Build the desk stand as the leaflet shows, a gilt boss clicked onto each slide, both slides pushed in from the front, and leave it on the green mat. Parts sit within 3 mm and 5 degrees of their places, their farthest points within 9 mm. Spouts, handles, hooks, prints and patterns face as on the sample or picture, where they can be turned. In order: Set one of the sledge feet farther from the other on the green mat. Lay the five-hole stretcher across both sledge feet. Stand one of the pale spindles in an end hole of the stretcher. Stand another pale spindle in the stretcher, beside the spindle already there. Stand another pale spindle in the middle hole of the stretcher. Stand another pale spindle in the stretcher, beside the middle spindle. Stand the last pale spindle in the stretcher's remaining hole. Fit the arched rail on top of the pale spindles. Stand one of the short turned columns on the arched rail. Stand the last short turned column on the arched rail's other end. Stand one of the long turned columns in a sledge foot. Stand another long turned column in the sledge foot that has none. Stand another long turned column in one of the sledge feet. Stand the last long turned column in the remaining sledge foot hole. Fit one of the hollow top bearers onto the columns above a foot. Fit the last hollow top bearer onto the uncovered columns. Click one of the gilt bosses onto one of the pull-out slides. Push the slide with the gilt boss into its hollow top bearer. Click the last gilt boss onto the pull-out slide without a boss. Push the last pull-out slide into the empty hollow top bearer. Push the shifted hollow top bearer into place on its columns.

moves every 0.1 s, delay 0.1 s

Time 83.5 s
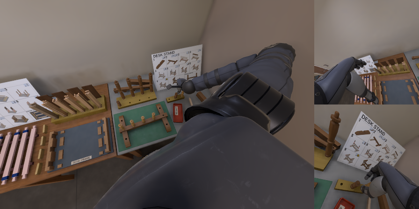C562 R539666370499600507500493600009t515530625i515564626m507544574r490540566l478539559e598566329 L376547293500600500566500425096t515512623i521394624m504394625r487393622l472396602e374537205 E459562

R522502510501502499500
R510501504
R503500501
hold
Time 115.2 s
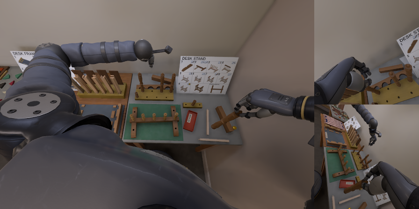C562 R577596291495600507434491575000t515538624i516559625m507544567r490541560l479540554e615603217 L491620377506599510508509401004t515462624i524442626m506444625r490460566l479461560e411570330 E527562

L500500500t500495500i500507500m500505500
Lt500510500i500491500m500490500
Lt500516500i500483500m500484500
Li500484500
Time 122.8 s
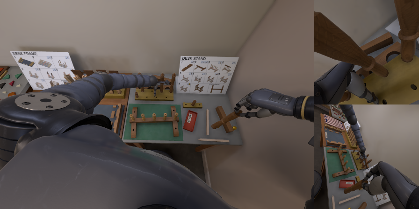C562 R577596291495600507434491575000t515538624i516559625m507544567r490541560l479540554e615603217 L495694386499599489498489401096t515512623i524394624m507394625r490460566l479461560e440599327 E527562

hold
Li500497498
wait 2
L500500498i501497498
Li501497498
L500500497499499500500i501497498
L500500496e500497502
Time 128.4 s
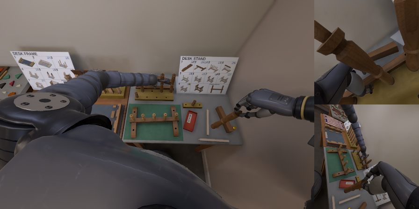C562 R577597291495600507434491575000t515538625i516559625m507544567r490541560l479540554e615603216 L495686391500600502498502400036t515479624i524427625m506428625r490460566l478461560e436597328 E527562

hold
hold
hold
hold
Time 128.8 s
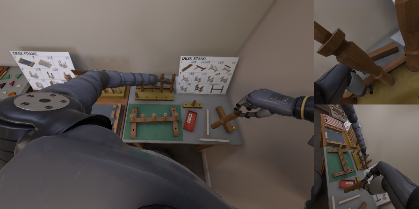C562 R577597291495600507434491575000t515538625i516559625m507544567r490541560l479540554e615603216 L495686391500600502498502400037t515479624i524427625m506427625r490460566l478461560e436597328 E527562

L500503500501500500500
L499506500
L499510500
L498513501
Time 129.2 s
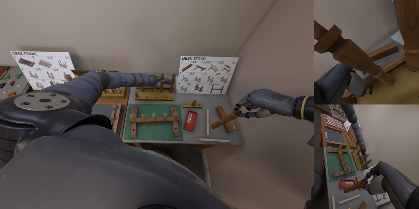C562 R577596291495600507434491575000t515538625i516559625m507544567r490541560l479540554e615603216 L495687391500600502498502400037t515479624i524427625m506427625r490460566l478461560e437597327 E527562

L499512500
L500508499
L500503500
L500501500
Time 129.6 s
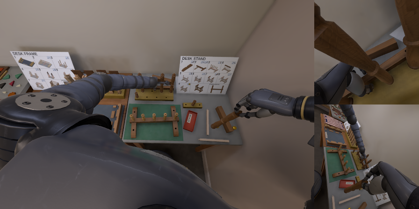C562 R577597291495600507434491575000t515538625i516559625m507544567r490541560l479540554e615603216 L495692391500600502498502400037t515479624i524427625m506427625r490460566l478461560e439600326 E527562

hold
Lt500496500i500504500m500504500
Lt500495500i500505500m500505500
Lt500495500i500505500m500505500
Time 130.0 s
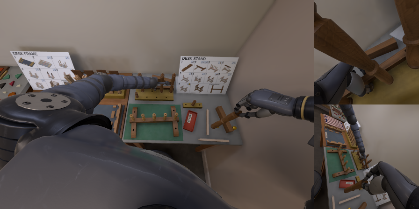C562 R577596291495600507434491575000t515538625i516559625m507544567r490541560l479540554e615603216 L495692391500600503498503400033t515477624i524430625m506430625r490460566l478461560e439600326 E527562

Lt500496500i500505500m500505500
Lt500496500i500505500m500505500
Lt500496500i500505500m500505500
Lt500496500i500501500m500500499
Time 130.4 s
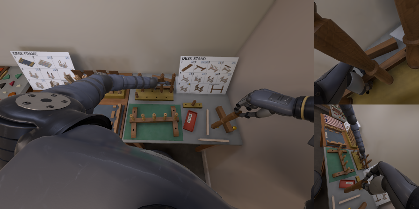C562 R577596291495600507434491575000t515538625i516559625m507544567r490541560l479540554e615603216 L495692391500600503498503400022t515472624i524435626m506435626r490460566l478461560e439600326 E527562

Lt500499499i500502499m500502499
Lt500493498i499504498m500504498r500500499l501500499
Lt501488497i499507498m500507498r500500497l501500497
Lt501487496i499508498m500508497
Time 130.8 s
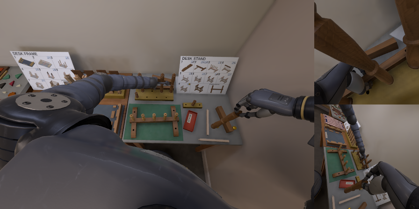C562 R577597291495600507434491575000t515538625i516559625m507544567r490541560l479540554e615603216 L495692391500600503498503400019t515470624i524436625m507436625r490460565l479461558e439600326 E527562

Lr500500497l501500497
Lr500500497
Ll501500498
Lm499507498r500500497l500500498
hold
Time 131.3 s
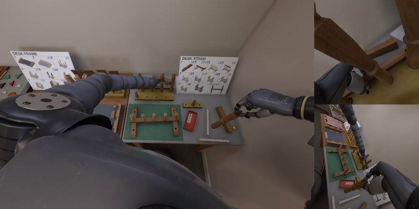C562 R577597291495600507434491575000t515538625i516559625m507544567r490541560l479540554e615603216 L495692391500600503498503400019t515470624i524436625m507436625r490460561l479461555e439600326 E527562

Lr500499497l500500498
Rt500505498i500496499
L500499499
Lr500499498l500499499
hold
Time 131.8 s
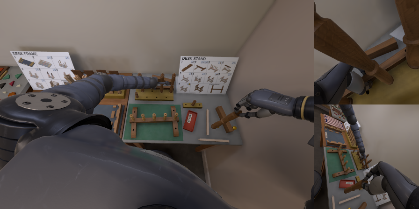C562 R577597291495600507434491575000t515539624i516560625m507544567r490541560l479540554e615603216 L495692391500600503498503400019t515470624i524436625m506436625r490459558l479461553e439600326 E527562

hold
L500497500r499499499l500499499
L500493501
L500484503
